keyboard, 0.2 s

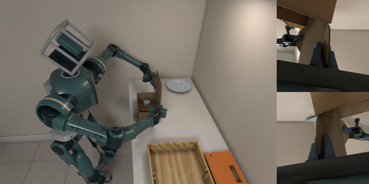R 150 861 985, 30 34 89, -95 0 32, 9. L 135 862 1234, 42 34 -84, 89 1 45, 9. Base. Camera 1825, 0 60 80, 100 0 0

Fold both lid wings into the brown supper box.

R> a3 r1 e8 L> a2 s1 q8
